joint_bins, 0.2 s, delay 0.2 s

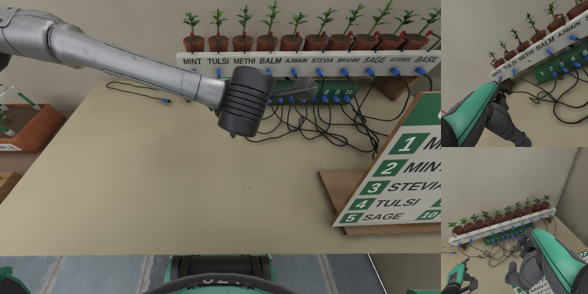R joints 97 82 -19 119 -75 107 -89, 364 -296 425, 21 62 -76, 83 -52 -20, 14, tips 17 26 106, 17 68 108, 6 43 74, -10 41 66, -22 39 60. L joints 119 19 -102 123 -128 98 -61, 469 -21 134, 28 1 -96, -93 -25 -27, 72, tips 15 12 123, 15 -106 124, 6 -44 74, -10 -40 66, -21 -39 59. Torso joints 177. Base. Head 0 43. Camera 171 -6 409, 57 1 -82, 0 -100 -1

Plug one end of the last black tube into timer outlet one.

128 128 128 128 128 128 128 38 128 128 128 128 128 128 128 128 128 128 128 128 128 128 128 128 128 128 128 128 128 128 191 128 128 128 128 128 128 128 128 128 128 128 128 128 128 128 128 128 129 128 128 128
